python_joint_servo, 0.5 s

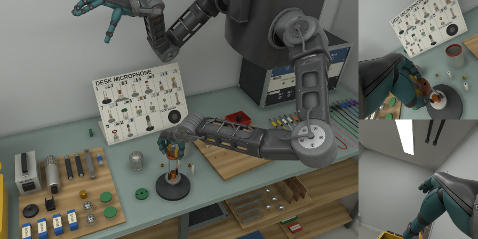R joints 36 15 -29 128 -6 -67 44, 583 -62 629, 76 30 -57, 61 -7 79, 96, tips 15 -12 123, 21 106 124, 4 106 125, -13 107 122. L joints 46 56 -80 115 67 -40 -18, 393 114 192, 0 0 -100, -29 96 0, 45, tips 15 -15 125, 22 -74 125, 4 -76 126, -12 -68 122. Torso joints 603. Base. Camera 734 885 1009, -33 -71 -62, -91 41 2
right.servo_j([0.624, 0.262, -0.509, 2.226, -0.105, -1.167, 0.771])
right.gripper.move(0.096)
right.move_thumb(0.015, -0.012, 0.123)
right.move_index(0.021, 0.106, 0.124)
right.move_middle(0.004, 0.106, 0.125)
right.move_ring(-0.013, 0.107, 0.122)
left.servo_j([0.794, 0.982, -1.389, 2.013, 1.174, -0.706, -0.317])
left.gripper.move(0.045)
left.move_thumb(0.015, -0.015, 0.125)
left.move_index(0.022, -0.074, 0.125)
left.move_middle(0.004, -0.076, 0.126)
left.move_ring(-0.012, -0.068, 0.122)
torso.move(0.603)
base.move(0.000, 0.000, 0.000)

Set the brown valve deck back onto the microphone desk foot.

left.servo_j([0.779, 0.971, -1.395, 1.990, 1.166, -0.689, -0.330])
left.gripper.move(0.031)
left.move_thumb(0.016, -0.030, 0.123)
left.move_index(0.021, -0.065, 0.123)
left.move_middle(0.004, -0.070, 0.124)
